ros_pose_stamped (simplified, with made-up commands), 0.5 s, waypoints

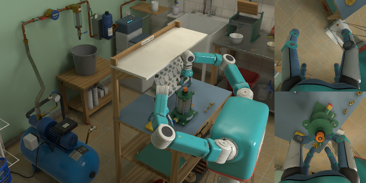R 459 -332 282, 0 1 -100, -92 40 0, 40, tips 0 -27 123, 27 0 123, 0 27 123, -26 0 123. L 417 179 312, 0 0 -100, 0 -100 0, 126, tips 0 73 123, 73 0 123, 0 -73 123, -73 0 123. Base. Camera -155 1532 1486, 39 -74 -55, -88 -47 0
right_pose: {position: {x: 0.4589, y: -0.3325, z: 0.2821}, orientation: {x: -0.548, y: 0.837, z: 0.002, w: 0.002}}
right_gripper: {position: 0.0399}
right_thumb: {thumb_x: 0.0000, thumb_y: -0.0267, thumb_z: 0.1234}
right_index: {index_x: 0.0265, index_y: 0.0000, index_z: 0.1227}
right_middle: {middle_x: 0.0000, middle_y: 0.0266, middle_z: 0.1234}
right_ring: {ring_x: -0.0265, ring_y: 0.0000, ring_z: 0.1233}
left_pose: {position: {x: 0.4165, y: 0.1792, z: 0.3122}, orientation: {x: -1.000, y: 0.000, z: 0.000, w: 0.000}}
left_gripper: {position: 0.1261}
left_thumb: {thumb_x: 0.0000, thumb_y: 0.0727, thumb_z: 0.1231}
left_index: {index_x: 0.0728, index_y: 0.0000, index_z: 0.1231}
left_middle: {middle_x: 0.0000, middle_y: -0.0728, middle_z: 0.1231}
left_ring: {ring_x: -0.0728, ring_y: 0.0000, ring_z: 0.1231}
base: {forward: 0.0000, left: 0.0000, turn_left: 0.000}

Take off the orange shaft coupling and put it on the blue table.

right_pose: {position: {x: 0.4587, y: -0.3322, z: 0.2444}, orientation: {x: -0.547, y: 0.837, z: -0.003, w: 0.002}}
right_gripper: {position: 0.0405}
right_thumb: {thumb_x: 0.0000, thumb_y: -0.0276, thumb_z: 0.1234}
right_index: {index_x: 0.0266, index_y: 0.0000, index_z: 0.1226}
right_middle: {middle_x: 0.0000, middle_y: 0.0269, middle_z: 0.1235}
right_ring: {ring_x: -0.0266, ring_y: 0.0000, ring_z: 0.1232}
left_pose: {position: {x: 0.4166, y: 0.1792, z: 0.3121}, orientation: {x: -1.000, y: 0.000, z: 0.000, w: 0.000}}
base: {forward: -0.0002, left: 0.0000, turn_left: 0.000}
